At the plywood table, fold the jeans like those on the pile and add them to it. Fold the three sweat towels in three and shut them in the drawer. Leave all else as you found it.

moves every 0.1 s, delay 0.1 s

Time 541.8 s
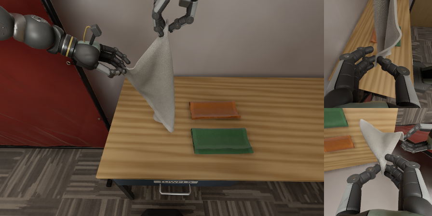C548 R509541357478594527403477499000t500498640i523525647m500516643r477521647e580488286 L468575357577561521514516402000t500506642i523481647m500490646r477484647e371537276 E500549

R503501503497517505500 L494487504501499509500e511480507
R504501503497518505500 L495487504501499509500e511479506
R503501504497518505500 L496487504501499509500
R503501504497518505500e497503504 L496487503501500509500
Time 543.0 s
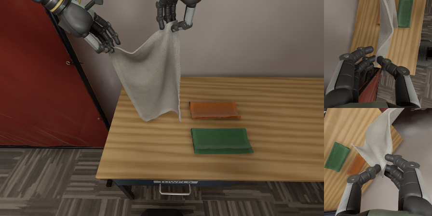C548 R511544364480593530441464572000t500498640i523525647m500516643r477521647e578488286 L461559364548584525508524403000t500506642i523481647m500490646r477484647e386513282 E500549

R504501503498517505500 L500486503501499509500
R504501504498518505500 L501486504501499509500
R503501504497518505500 L500487504501499509500
R502501503497518505500 L500486503501500509500e524480501
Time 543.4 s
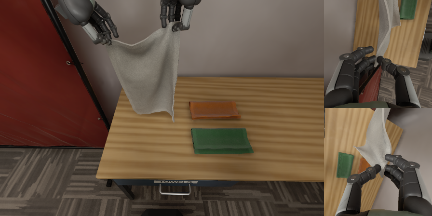C548 R512544366481593531466464587000t500498640i523525647m500516643r477521647e578490289 L459553366536589527506527404000t500506642i523481647m500490646r477484647e394505284 E500549

R502501503497517505500e497501502 L500487503501500508500e525479499
R502501502498515505500e496498499 L500487502501499507500e523482499
R502500501498513504500 L500489501501499507500e520486500
R502500501499510503500 L500492501501499505500e516490500
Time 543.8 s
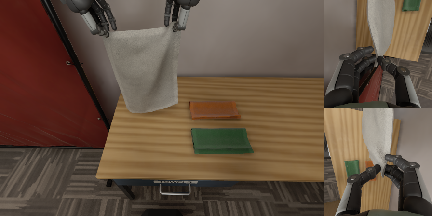C548 R513545368482593531492467594000t500498640i523525647m500516643r477521647e577490289 L459548368525593528503529404000t500506642i523481647m500490646r477484647e404496283 E500549

R502500501499507502500 L501494501501500503500
R501500500 L501497500501500502500
hold
L500499498
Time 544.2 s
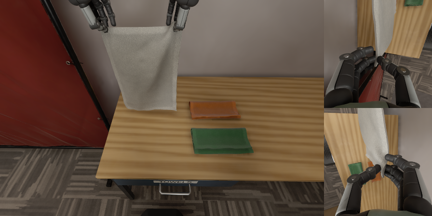C548 R513545369482593532503469595000t500499640i523525647m500516643r477521647e577490290 L459545369520593530502530405000t500506642i523481647m500490646r477484647e408493282 E500549

hold
hold
hold
hold
